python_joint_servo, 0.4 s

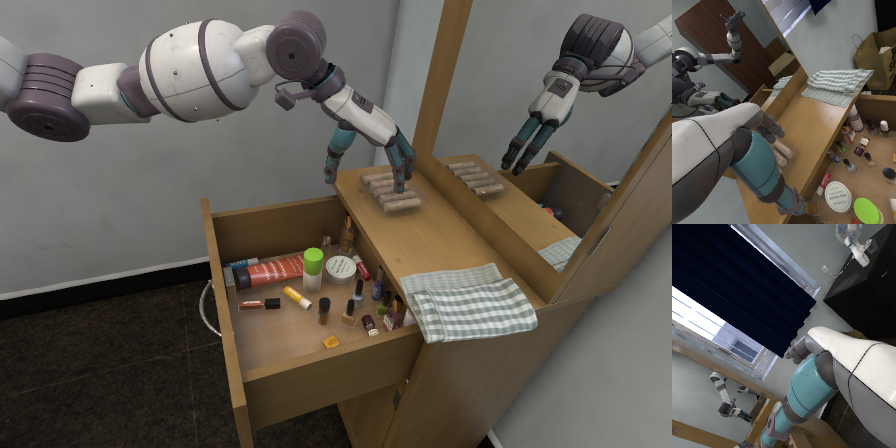R joints 62 41 -25 112 -108 39 -102, 770 -80 581, 8 99 -11, 99 -9 -8, 119, tips 21 -14 152, 30 130 154, 6 130 155. L joints 46 40 14 81 29 -70 -3, 747 706 257, 3 11 -99, -96 -28 -6, 106, tips 21 5 153, 30 -121 155, 5 -121 154. Torso joints 452. Camera 920 136 630, -28 72 -63, 91 42 8
right.servo_j([1.079, 0.713, -0.445, 1.949, -1.889, 0.685, -1.778])
right.gripper.move(0.119)
right.move_thumb(0.021, -0.014, 0.152)
right.move_index(0.030, 0.130, 0.154)
right.move_middle(0.006, 0.130, 0.155)
left.servo_j([0.802, 0.698, 0.236, 1.418, 0.499, -1.226, -0.046])
left.gripper.move(0.106)
left.move_thumb(0.021, 0.005, 0.153)
left.move_index(0.030, -0.121, 0.155)
left.move_middle(0.005, -0.121, 0.154)
torso.move(0.452)

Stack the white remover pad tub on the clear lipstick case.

right.servo_j([1.079, 0.713, -0.445, 1.949, -1.890, 0.685, -1.777])
left.servo_j([0.641, 0.742, 0.275, 1.575, 0.710, -1.218, -0.276])
